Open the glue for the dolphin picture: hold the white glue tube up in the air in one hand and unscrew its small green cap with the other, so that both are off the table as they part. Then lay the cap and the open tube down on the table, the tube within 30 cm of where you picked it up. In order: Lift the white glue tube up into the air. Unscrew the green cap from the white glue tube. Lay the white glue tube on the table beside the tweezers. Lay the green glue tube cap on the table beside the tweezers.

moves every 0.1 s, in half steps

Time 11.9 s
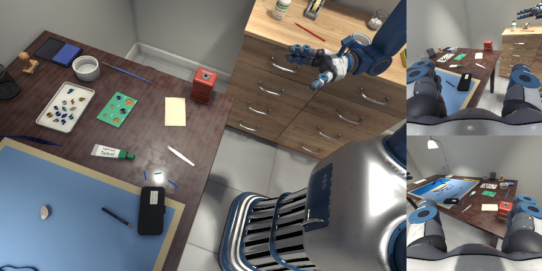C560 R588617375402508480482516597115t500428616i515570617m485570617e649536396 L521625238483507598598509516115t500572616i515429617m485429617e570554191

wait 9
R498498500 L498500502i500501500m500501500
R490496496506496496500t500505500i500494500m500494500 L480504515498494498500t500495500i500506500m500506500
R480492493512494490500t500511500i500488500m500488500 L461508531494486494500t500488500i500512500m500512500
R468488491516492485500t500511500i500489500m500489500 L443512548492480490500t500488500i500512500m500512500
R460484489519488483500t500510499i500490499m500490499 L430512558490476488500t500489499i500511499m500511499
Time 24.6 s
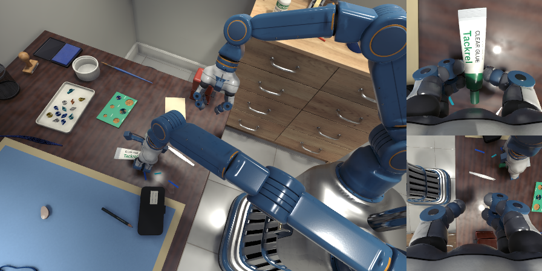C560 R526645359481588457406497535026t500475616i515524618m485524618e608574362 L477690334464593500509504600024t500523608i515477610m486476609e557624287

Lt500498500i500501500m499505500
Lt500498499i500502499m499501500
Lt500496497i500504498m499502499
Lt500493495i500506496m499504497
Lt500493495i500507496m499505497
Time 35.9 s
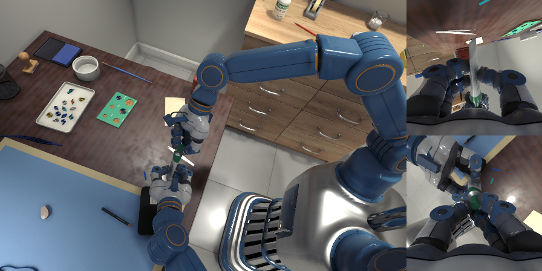C560 R508647325478588458452527583001t500486616i513515621m485503616e594578343 L501667313500543590402480509007t500515608i515487610m485484611e553638207

R494500504521408543500
R496500504523408543500
R496498504523408543500
R494498502521408543500 Lt500494496i500506495
R494498500521408543500
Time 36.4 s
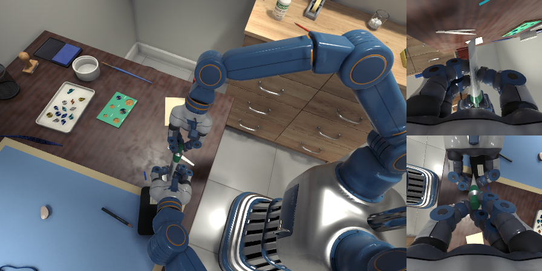C560 R506647326478588458403479507000t500486616i514514621m485503616e593581349 L501667313500543590402480509007t500515608i515487610m485484611e553638207

R494496500521408543500
R494496498523408543500 L500498500
R496496496523408543500
R496494494521406543500
R498496494521408543500i499486492
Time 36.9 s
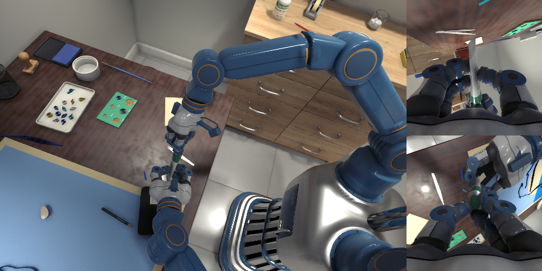C560 R504646325479588458449453428000t500486616i514514621m485503616e592585354 L500667313500543590402480509007t500515608i515487610m485484610e553638207

R498496494523408545500
R500494494523408545500
R502494494521408543500
R504496492521410543500
R504496494521418539500i495487493
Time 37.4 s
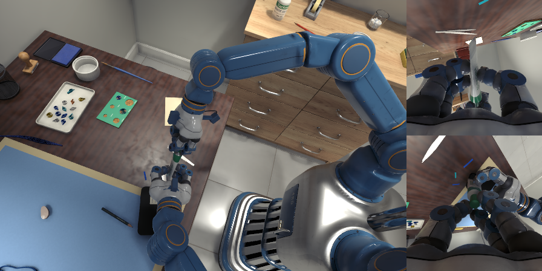C560 R504646324478588458533466412000t500486616i517513620m485503616e592588358 L500667313500543590402480509007t500515608i515487610m485484611e553637207

R504496496517430533500
R504498496513446526500
R504498498509462518500
R504498498504480510500
hold
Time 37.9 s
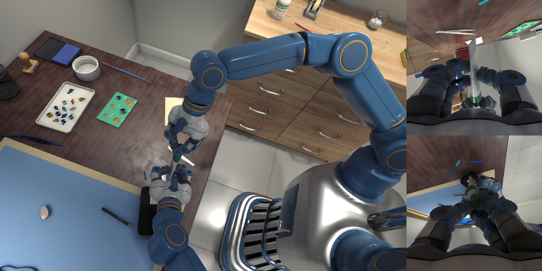C560 R505645323478588458579491440000t500486616i518513620m485503616e592589360 L500667313500543590402480509007t500515608i515487610m485484611e553637207

hold
hold
Rt501506497i493488494
Lt500495497m500507496
R502496500
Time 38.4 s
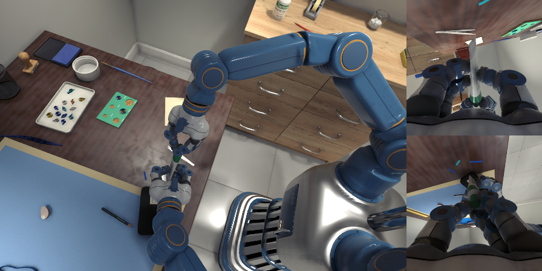C560 R505645323478588458580491440000t500486616i517513620m485503616e592589360 L500667313500543590402480509007t500515608i515487610m485484611e553637207

hold
hold
hold
Rt501503498i498494497 Lt500496497i500504496m500506496
Rt500501500i500499500 Lt500496498i500504497m500505497
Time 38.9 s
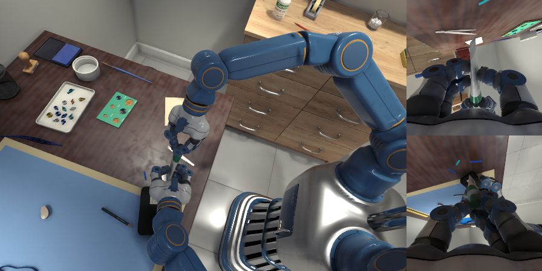C560 R505645323478588458580491440000t500486616i517513621m485503616e592589360 L500667313500543590402480509007t500515608i515487609m485484610e553637207

Rt500499500i500502498m500504499 Lt500497498i500503497
Rt500498500i499504499m500504498
Rt500498499i499503497m500505499 Lt500497498i499502498
Rt500497499i499504498m500505499 Lm500504498
Rt500491499i499509499m500512502
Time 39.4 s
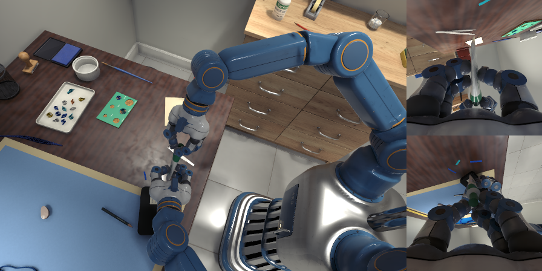C560 R505645323478588458580491440006t500483616i517516618m485507614e592589360 L500667313500543590402480509008t500516609i515487609m485484610e553637207

Rt500490499i498507499m500513503
Rt500493500m500513503 Li500502499
Rt500498501
Rt500500501m500506502
hold
